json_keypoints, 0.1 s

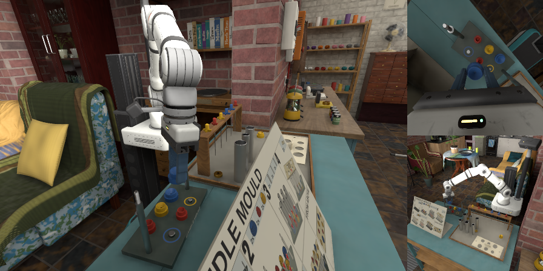R 448 -514 166, -9 -10 -99, -76 65 0, 41. Base. Camera 667 -841 416, -38 84 -39, 92 40 -5
{"arm": {"points": [458.7, -502.0, 284.5, 471.5, -533.8, 165.5, 425.4, -494.1, 165.5]}, "base": [0.0, 0.0, 0.000]}

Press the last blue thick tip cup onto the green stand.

{"arm": {"points": [454.6, -537.7, 244.2, 463.7, -567.0, 125.4, 425.1, -533.7, 125.2]}, "base": [0.2, 0.0, 0.000]}
